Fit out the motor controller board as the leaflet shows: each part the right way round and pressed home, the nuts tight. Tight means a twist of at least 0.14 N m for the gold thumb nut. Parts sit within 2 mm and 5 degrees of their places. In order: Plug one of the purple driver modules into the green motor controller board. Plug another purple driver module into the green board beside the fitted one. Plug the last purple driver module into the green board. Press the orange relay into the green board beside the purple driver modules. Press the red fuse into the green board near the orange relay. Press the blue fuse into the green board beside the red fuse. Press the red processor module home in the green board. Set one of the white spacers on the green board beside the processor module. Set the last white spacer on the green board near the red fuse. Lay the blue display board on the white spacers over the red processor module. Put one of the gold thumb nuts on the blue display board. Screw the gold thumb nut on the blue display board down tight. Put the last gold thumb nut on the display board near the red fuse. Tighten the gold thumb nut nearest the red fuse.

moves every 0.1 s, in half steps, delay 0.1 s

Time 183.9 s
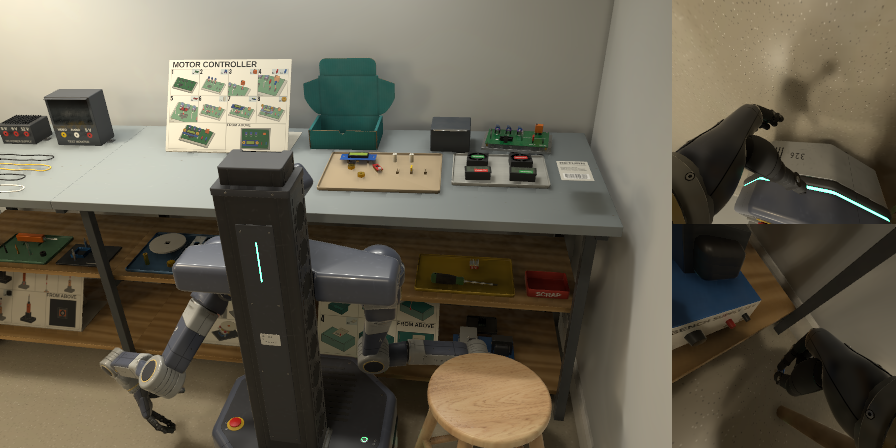C531 R610862575502600492598500519000t515537624i516554625m507544566r490542559l478541553e506807571 L353853570592538508532415542096t515512623i521394624m504394625r487393622l472396602e368780528

R505458487474476493500
R505458487474476493500
R504458483474476491500
R505460485475476489500e495506458
R503464487479478490500e493504469
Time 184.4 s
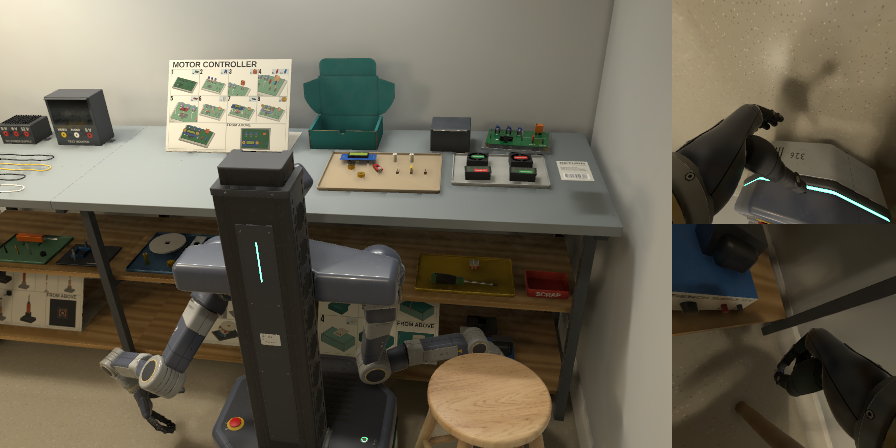C531 R611850570514594469591500541000t515537624i516554625m507544568r490541560l479540555e506809563 L353853570592538508532415542096t515512623i521394624m504394625r487393622l472396602e368780528

R501468487484482491500e493502485
R502474489486486493500
R502480491488488492500
R501488494493492495500
R500494498496496499500
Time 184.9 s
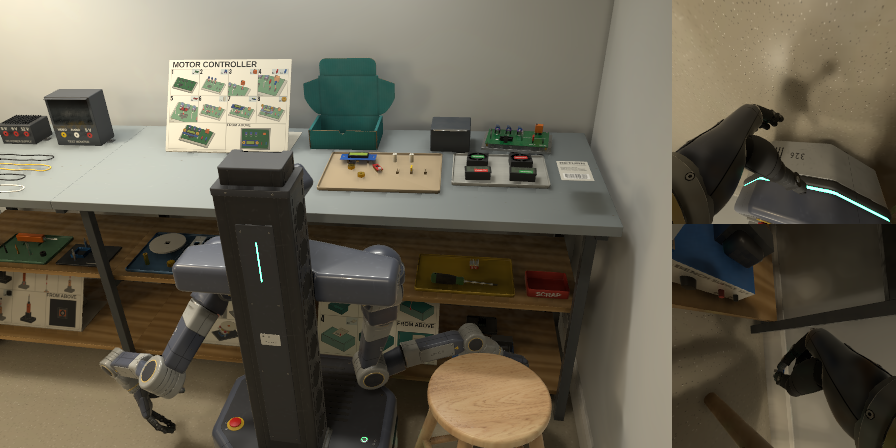C531 R612842566527587459584500555000t515537624i516554625m507544568r490541560l479540555e504810559 L353853570592538508532415542096t515512623i521394624m504394625r487393622l472396602e368780528

hold
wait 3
R500500500
R500498500 L500496500
R500490500e497488505 L500490500e500490500
R500478500e497476505 L500478500e500478500
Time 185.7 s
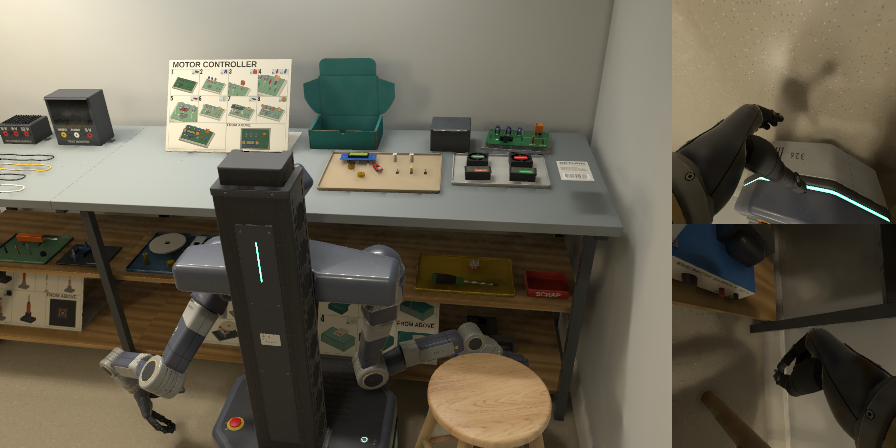C531 R612842566528586458583501555000t515537624i516554625m507544568r490541560l479540555e504810559 L353853570592538508532415542096t515512623i521394624m504394625r487393622l472396602e368780528

R502468500e498466502 L500468500e500466500
R502460500e500462498 L500460500e500460500
R500452500e500460492 L500450500e500456498
R500450500e502460491 L500448500e501456496
R500454500e499460496 L500456500e500458498
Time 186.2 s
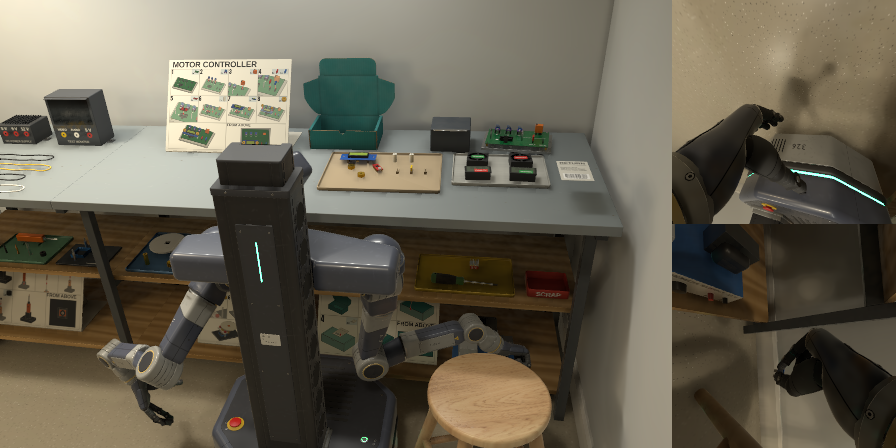C531 R612832566528586458583501556000t515537624i516554625m507544568r490541560l479540555e504801559 L353843570592538508532415542096t515512623i521394624m504394625r487393622l472396602e368771528

R500460500e498460500 L500460500e500460500
R500460500e498460500 L500460500e500460500
R502460500e500460498 L500458500e500460500
R502462500e498460500 L500460500e500460500
R500462500e498460500 L500460500e500460500
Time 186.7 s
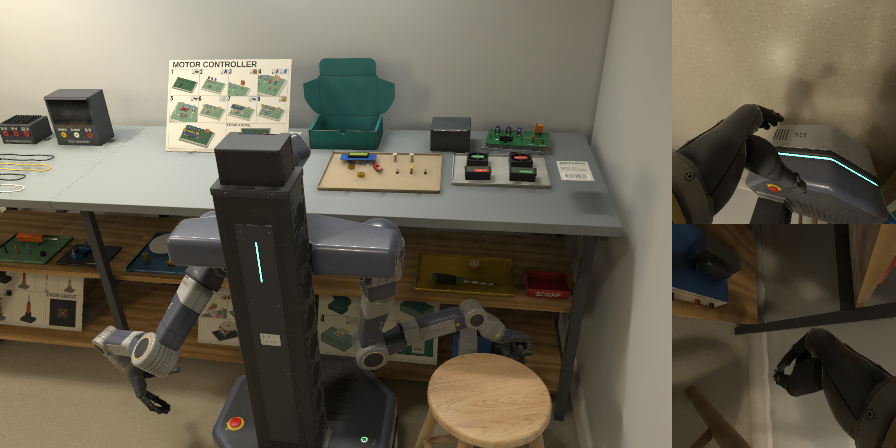C531 R613819566528586458583500555000t515537624i516554625m507544568r490541560l479540555e504789558 L353831570592538508532415542096t515512623i521394624m504394625r487393622l472396602e368759528

R500460500e498460498 L502460500e500460500
R500458500e498460498 L502458500e500460500
R500460500e498460500 L500460500e500460500
R500460500e498460500 L500460500e500460500
R500462500e498460500 L500462500e500460502
